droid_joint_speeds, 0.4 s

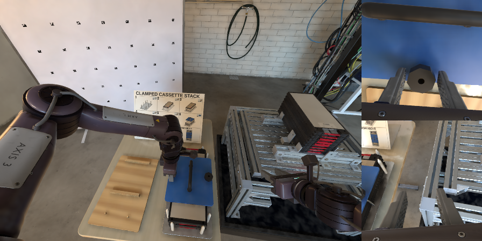R joints 94 103 -122 139 -16 -29 -95, 441 -287 217, 75 16 -65, 21 -98 0, 41. L joints 95 15 -123 87 -59 7 -110, 485 72 84, 0 0 -100, -100 3 0, 45. Torso joints 734. Base. Camera 138 5 717, 74 6 -67, 8 -100 0

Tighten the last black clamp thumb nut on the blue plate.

[0.00, 0.00, 0.00, 0.00, 0.00, 0.00, 0.00, 0.63, -0.27, 0.13, 0.41, -0.07, -0.32, -0.25, 1.90, 0.59, 0.000, 0.000, 0.000, 0.000]
